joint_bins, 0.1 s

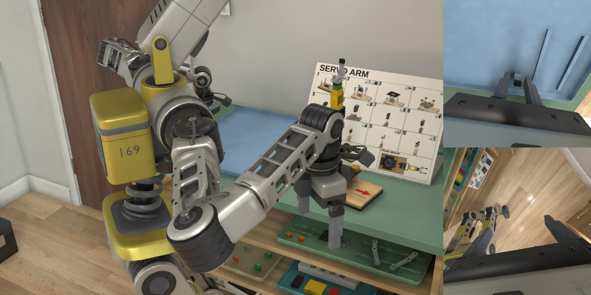R joints 97 110 -74 134 -75 108 -154, 219 -409 249, 0 0 -100, 0 -100 0, 110. L joints 101 104 -125 116 -103 70 -39, 262 459 34, 0 0 -100, -82 -57 0, 30. Torso joints 414. Base. Camera -205 -1179 876, 27 84 -46, 94 -33 -6

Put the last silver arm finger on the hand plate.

128 128 128 128 128 128 128 255 127 126 126 127 128 125 129 69 128 128 128 128
